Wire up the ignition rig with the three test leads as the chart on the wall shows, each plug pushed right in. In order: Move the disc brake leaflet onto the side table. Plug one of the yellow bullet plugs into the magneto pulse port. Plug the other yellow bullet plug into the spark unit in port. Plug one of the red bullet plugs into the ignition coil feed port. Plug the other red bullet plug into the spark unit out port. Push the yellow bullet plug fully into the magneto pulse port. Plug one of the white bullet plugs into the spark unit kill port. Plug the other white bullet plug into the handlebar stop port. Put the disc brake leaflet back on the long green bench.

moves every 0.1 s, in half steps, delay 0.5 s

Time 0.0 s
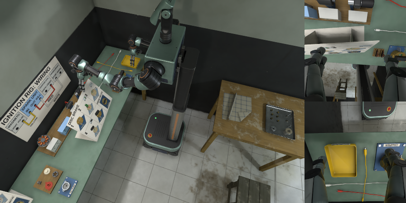C559 R454825559500600500471500404126t500425646i512574647m488574647e530779539 L369785459500600500529500596126t500575645i512426647m488426647e440751431

R502498498 L502498498
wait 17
Rt500501500i500499500m500499500 L502498496502500502500t500499500i500501500m500501500
R500492498498504498500t500509500i500491500m500491500 L505496494505502507500t500491500i500509500m500509500
R496482496492510497500t500512500i500488500m500488500 L507492491511504513500t500488500i500512500m500512500
R489460491482524496500t500511500i500489500m500489500 L512482481522510520500t500489500i500511500m500511500
R481434486472538497500t500508499i500490499m500490499 L515472469534516524500t500491500i500511500m500511500
R472406481462550498500t500507500i500489500m500489500 L521460456542522520500t500493500i500511500m500511500
R462382476452556499500t500506500i500489500m500489500 L526450446547526515500t500494500i500511500m500511500
R459374472446556495500t500506500i500488500m500488500 L528448441545526511500t500494500i500511500m500511500
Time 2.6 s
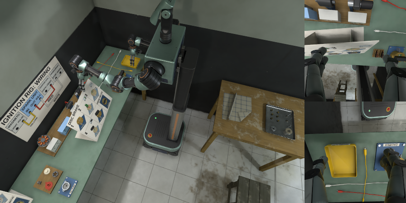C559 R454824559501600497468498405116t500433646i512566647m488566647e529778540 L370784458495600504531498595117t500568646i512434647m488434647e442754430

R457374470441556488500t500507500i500489497m500489497 L528448441546526507500t500494500i500511497m500511497
R457378470436556479500t500508499i500489492m500489492 L528448441548528507500t500493500i500511493m500511493
R457384472433554471500t500508500i500488486m500488486 L528450441547528509500t500492499i500512487m500512487
R458394474432552459500t500509497i500488486m500488486 L528454443547526511500t500491497i500512486m500512486
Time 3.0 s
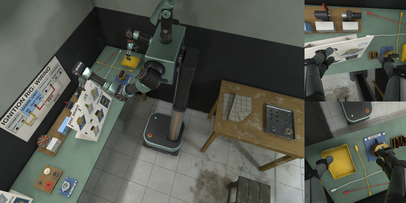C559 R448806555498596472439476424094t500442646i512553647m488553647e524772553 L373776451483593533546478586094t500558646i512447647m488447647e447765412

R462408474435550449500t500509494i500489491m500489491 L526460446547522513500t500491494i500511490m500511490
R468426477439546446500t500509490i500489496m500489496 L523468454545520513500t500491491i500511495m500511495
R470438479442548442500t500511487i500490499m500490499 L520474458543518512500t500489488i500510499m500510499
R472448479441552444500t500511490i500495500m500495500 L518478460545520515500t500489489i500505500m500505500
